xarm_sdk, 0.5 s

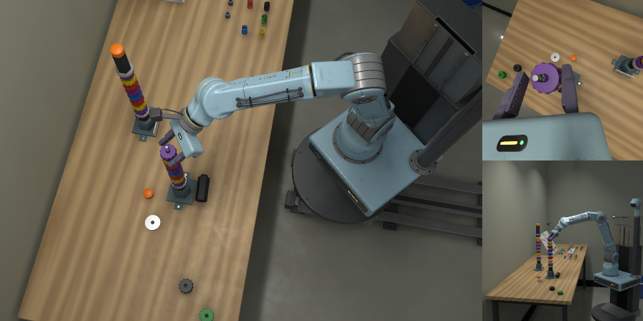R 624 -210 1053, 73 -15 -66, -21 -98 -1, 50. Base. Camera 760 268 2211, -21 -27 -94, -80 60 1
arm.set_servo_cartesian([623.9, -210.4, 1052.7, -179.3, -48.6, -12.6])
arm.set_gripper_position(595)
base.move(0.0, 0.0, 0.0)

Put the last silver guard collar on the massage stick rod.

arm.set_servo_cartesian([584.8, -161.3, 1040.4, -179.3, -48.6, -14.9])
arm.set_gripper_position(665)
base.move(-0.2, 0.2, 0.0)
